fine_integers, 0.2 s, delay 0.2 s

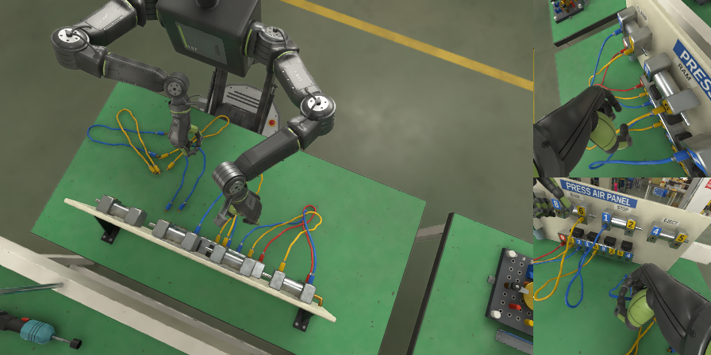R 412 115 1036, 4 42 -90, 99 -10 0, 0, tips 18 36 107, 19 51 109, 7 45 62, -10 43 56, -22 42 51. L 572 333 1085, 29 -34 -90, 5 -93 37, 15, tips 17 -26 106, 17 -68 107, 6 -44 74, -10 -40 66, -22 -39 60. Base. Camera 653 462 2110, -22 -9 -97, -39 92 0
41239,11461,103613,-20853,-18844,-4675,0,1794,3570,10714,1934,5073,10922,675,4537,6235,-990,4326,5603,-2197,4157,5108,57235,33348,108495,27443,1436,3897,1467,1676,-2604,10603,1732,-6774,10749,632,-4367,7396,-1006,-4004,6599,-2165,-3870,5970,0,0,0

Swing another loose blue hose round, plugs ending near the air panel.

36096,13178,98706,-20837,-18853,-4646,43,1888,4911,9912,2209,3675,9823,676,4535,6246,-997,4330,5599,-2156,4156,5116,57224,33352,108506,27437,1435,3909,1476,1671,-2608,10597,1708,-6812,10802,633,-4366,7327,-1013,-4006,6579,-2141,-3912,5950,13,2,-1
